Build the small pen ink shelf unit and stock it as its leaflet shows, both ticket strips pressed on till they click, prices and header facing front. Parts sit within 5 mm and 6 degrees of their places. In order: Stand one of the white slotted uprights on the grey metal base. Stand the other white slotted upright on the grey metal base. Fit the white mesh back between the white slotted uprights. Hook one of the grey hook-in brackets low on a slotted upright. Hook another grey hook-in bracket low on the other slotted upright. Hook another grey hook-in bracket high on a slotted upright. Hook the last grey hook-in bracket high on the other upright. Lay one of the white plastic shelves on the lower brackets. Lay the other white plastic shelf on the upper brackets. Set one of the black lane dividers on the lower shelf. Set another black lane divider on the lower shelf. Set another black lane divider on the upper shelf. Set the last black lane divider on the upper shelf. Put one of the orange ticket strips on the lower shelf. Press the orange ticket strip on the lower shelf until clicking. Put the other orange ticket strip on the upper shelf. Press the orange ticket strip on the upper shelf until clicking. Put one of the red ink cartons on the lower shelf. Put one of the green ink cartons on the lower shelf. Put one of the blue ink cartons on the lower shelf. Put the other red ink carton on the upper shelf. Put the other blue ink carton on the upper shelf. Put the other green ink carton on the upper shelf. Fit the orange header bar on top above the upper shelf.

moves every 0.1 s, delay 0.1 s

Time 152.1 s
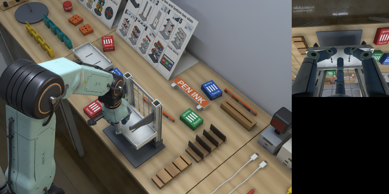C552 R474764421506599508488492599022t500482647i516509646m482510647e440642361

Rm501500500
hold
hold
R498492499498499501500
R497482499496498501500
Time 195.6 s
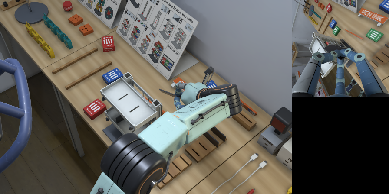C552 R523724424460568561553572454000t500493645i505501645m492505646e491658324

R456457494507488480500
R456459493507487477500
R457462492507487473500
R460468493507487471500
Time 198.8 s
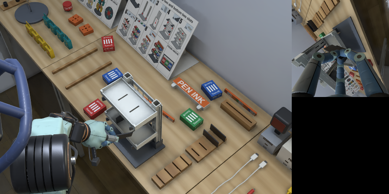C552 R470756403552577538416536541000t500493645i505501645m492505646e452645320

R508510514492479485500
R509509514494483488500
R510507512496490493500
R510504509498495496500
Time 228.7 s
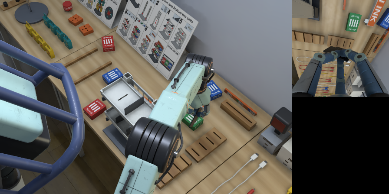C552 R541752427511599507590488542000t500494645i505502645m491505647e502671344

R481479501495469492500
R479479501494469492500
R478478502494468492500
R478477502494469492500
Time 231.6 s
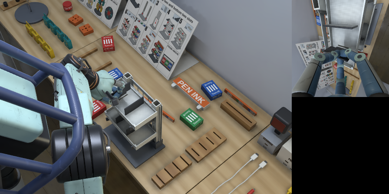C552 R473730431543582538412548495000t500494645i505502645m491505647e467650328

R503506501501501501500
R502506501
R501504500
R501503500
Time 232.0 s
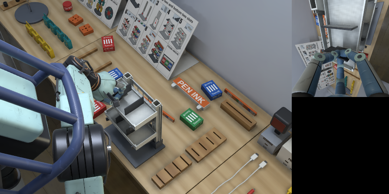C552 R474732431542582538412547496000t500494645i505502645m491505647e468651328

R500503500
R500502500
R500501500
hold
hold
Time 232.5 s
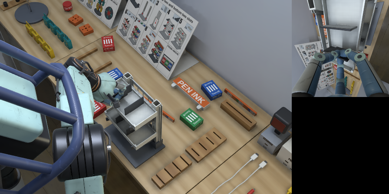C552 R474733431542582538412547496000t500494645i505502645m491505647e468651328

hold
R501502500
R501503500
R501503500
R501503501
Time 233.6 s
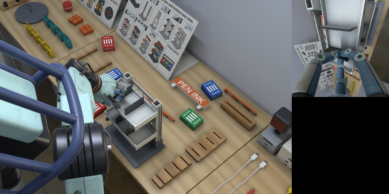C552 R475734431542582538412547496000t500494645i505502645m491505647e468651329

Rt500499500i501500500m499500500
Rt500497500i503502500m498501500
Rt500496500i504503500m497502500
Rt500495500i504503500m497502499
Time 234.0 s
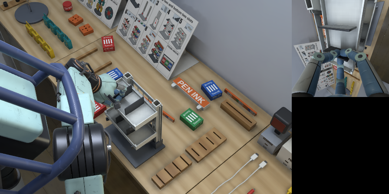C552 R475734431542582538412547496002t500492646i507503646m489506648e468651329

Rt500495501i504503501m497501499
Rm499500499
Rt500496501i504503501m499500500
R499496499
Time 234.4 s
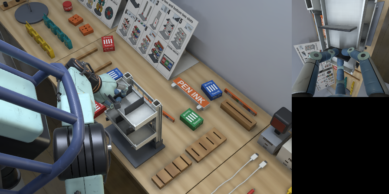C552 R475734431542582538412547496012t500487646i511506646m486508647e468651329

R498492498t500497500i503502500m499501500
R497493497
R497494497
R495490496m499500500
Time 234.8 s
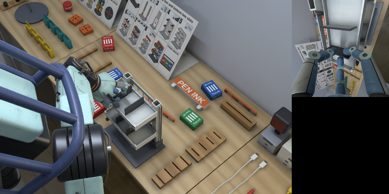C552 R474732430542582538412547496018t500483647i515508646m486508646e468650328

R492485493
R492485493
R495490495
R497495498
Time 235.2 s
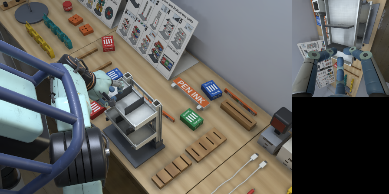C552 R471727428542582538412547496019t500483647i515509646m485509646e467649325

hold
hold
hold
R503496502502505503500t500496500i503502500m497502500
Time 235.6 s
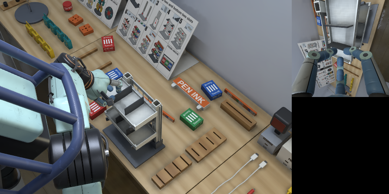C552 R470725427542582538412547496019t500483647i515509646m485509646e467648324

R507492504504510506500
R513487506506515511500i503502500m497502500
R519483508507520514500
R527482510508524517500
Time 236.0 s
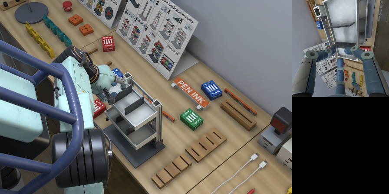C552 R473722429539584537408538511025t500479647i518510646m482510646e469648324

R535485512507525519500
R546494511505521517500
R555505509503517514500
R557516504501511511500
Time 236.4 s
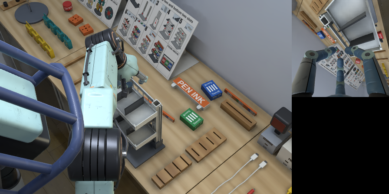C552 R492717434527591533413509548027t500479647i518511646m482511646e475650327

R556522500499507510500
R552522497501509513500
R547520496504513517500
R536520500505517521500
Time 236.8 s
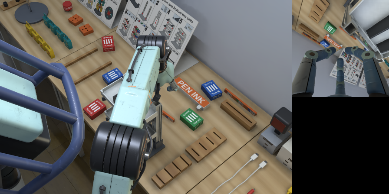C552 R513725434516594530419495559027t500479647i518511646m482511646e486654331

R525524506505519525500
R518536512504517526500
R514548516503514524500
R512556515501512521500
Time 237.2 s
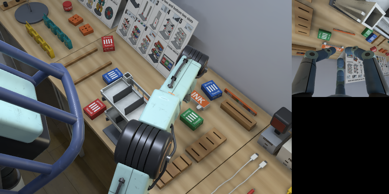C552 R525739438487593535448463577027t500479647i518511646m482511646e498662336

R510558513500509518500
R508560510501507516500
R505560508501506513500
R503556507500505511500
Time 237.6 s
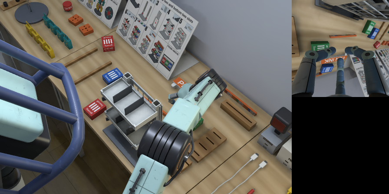C552 R529765443468586539470452583027t500479647i518511646m481511646e509678347

R500550506500504509500
R498542504500503507500
R497534504500502505500
R496524504500502502500
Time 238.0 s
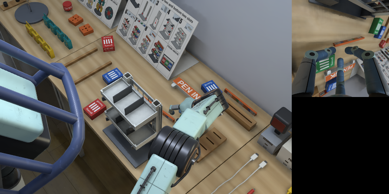C552 R529783446459582540481450584027t500479647i518511646m482511646e516694353

R496515503500501501500
R497507502
hold
hold
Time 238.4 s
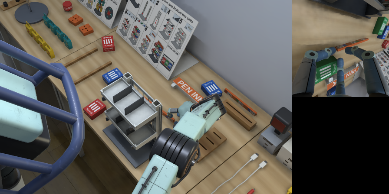C552 R527791447458581540483449585027t500479647i518511646m482511646e516700355

hold
R496503503
R493507506500500499500
R492511508
R492513508
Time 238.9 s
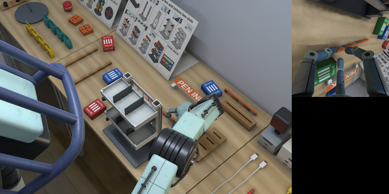C552 R526792449458581540483450585027t500479647i518511646m482511646e515701356

R493513507
R495510505t500501500m501500500
R498507502t500505498i494497498m506496498
R500505500t500505500i496498500m504498500
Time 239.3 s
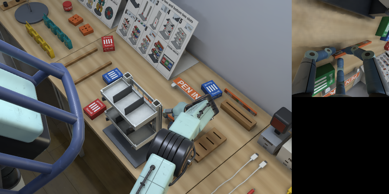C552 R523798452458582540483450585026t500479647i518511646m482511646e514705358

R500505500t500503501m504498501
R500505501t500501502i498499501m502499501
R500504501t500502501i497498500m504498500
R500504501t500501502m501499500
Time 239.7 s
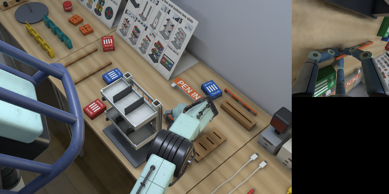C552 R523799451458582540483450585016t500487645i515509646m485509647e514706359

Rt500497501i496498500
Ri497498500m500499499
Rt500495502i497498501
Ri496498500
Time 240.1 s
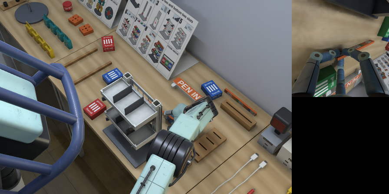C552 R523800452458582540483450585010t500490644i511507646m486509647e514707359

Ri496498500
Rt500495502i495497499
R500501500i495497499
R500496500t500502500i492496495m508494496
R500490500t500508496i485492489m516490490
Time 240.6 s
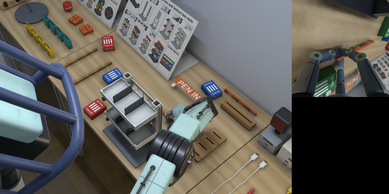C552 R523800452458582540483449585008t500490644i508504647m485509647e514707359

R500483500t500512494i483491487m520489488
R500481500t500508495i487494491m516492491
R500484500t500508496
R500488500m515493492
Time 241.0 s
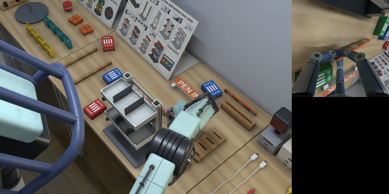C552 R523793452459582540483449585004t500491644i505501645m486506646e514702358

R500494500
hold
hold
R507491498501503500500
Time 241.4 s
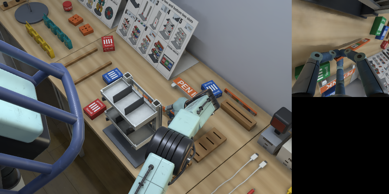C552 R523790452458582540483450585004t500491644i506501645m486507646e514701357

R514482495502506500500
R518477492502508500500
R520474490502510500500
R525467485503512500500
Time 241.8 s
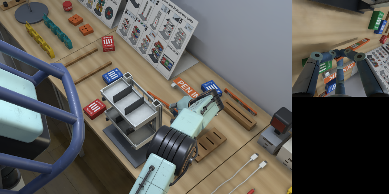C552 R528784450462581545489448585004t500491644i506501645m486507646e515694354

R529461480504514500500
R530458475504516501500
R527458471503516502500
R524458466503517502500
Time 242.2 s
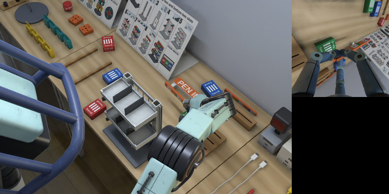C552 R541767442472577557508443582004t500491644i506501645m486507646e516678342

R520459462503517502500i486494491m516492491
R514461458503517504500
R509462455503518505500t500510495i484493489m518491490
R500466452503518507500t500512494i482492487m520490488
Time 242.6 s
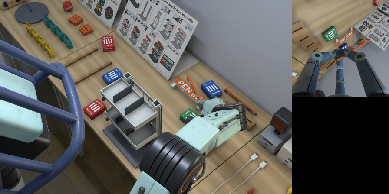C552 R550749425485573567531440573004t500491644i506501645m486507646e511660326

R490470451503516509500t500512493i481491486m521489487
R477476453503513512500
R466482458504511515500
R455487466504506516500
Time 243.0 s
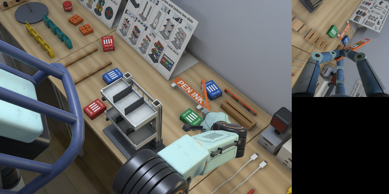C552 R547735404493568573556442559003t500491644i505501645m487507646e499646307

R448491476504501516500
R443494484505496517500
R441497490506492515500
R442498493506489512500
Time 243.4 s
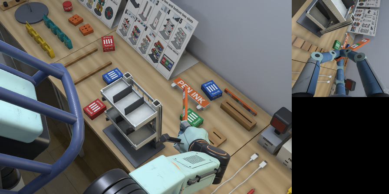C552 R524731392481560578571454553003t500491644i505501645m487507646e487640295

R440498493507487510500
R441500492508485507500
R441502492509483503500
R442508494510482497500
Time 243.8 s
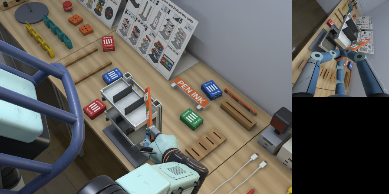C552 R498730388460548578568458560003t500491644i505501645m487507646e483639292

R444515497511481491500
R455528504510481483500
R469539511507483476500
R487545518502487473500
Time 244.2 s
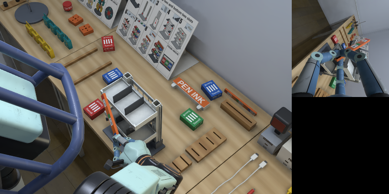C552 R475737386447543572543440568003t500491644i505501645m487507646e484640296

R502547523499491472500
R512541525497495476500
R517532524496497482500
R519523522497498487500
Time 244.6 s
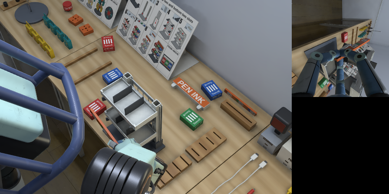C552 R473755394455560566510430571003t500491644i505501645m487507646e487644310

R518515521498499491500
R514509516498500495500
R510504511
R506501506500501499500t500509495i484493489m518491490
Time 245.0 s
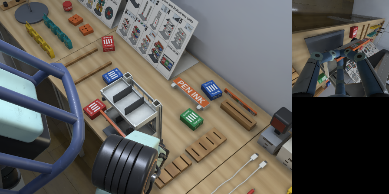C552 R482764404465570562496433574003t500491644i505501645m487507646e490648319

Rt500507497i487495492m515492492
hold
hold
R500502499502500499500
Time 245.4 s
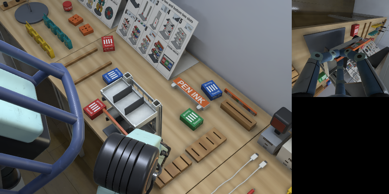C552 R483765406466571562496433574004t500491645i506501645m486507646e490649320

R500504499503501498500
R500505499503501498500t500507496
R500505499502500498500
R500504499
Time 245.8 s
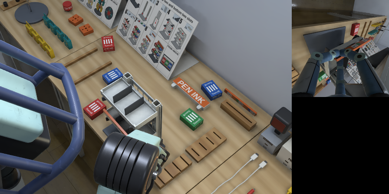C552 R483766406468569565495430572004t500491645i506501645m486507646e490649321

R500502500
R500501501
R501501501
R502501501
